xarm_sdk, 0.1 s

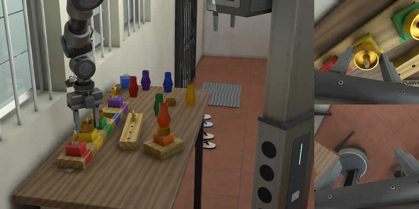R 515 -366 1057, 0 0 -100, 0 -100 0, 110. L 304 560 884, -1 -1 -100, -19 -98 1, 55. Base. Camera -908 1288 1511, 70 -61 -37, -65 -76 -1
right.set_servo_cartesian([515.0, -366.5, 1057.4, 180.0, 0.0, 0.0])
right.set_gripper_position(850)
left.set_servo_cartesian([303.5, 559.8, 884.5, 179.5, 0.3, -10.7])
left.set_gripper_position(426)
base.move(0.0, 0.0, 0.0)

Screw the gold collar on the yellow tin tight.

right.set_servo_cartesian([515.2, -366.8, 1057.3, 180.0, 0.0, 0.0])
left.set_servo_cartesian([302.6, 560.1, 884.3, 179.5, 0.3, 18.3])
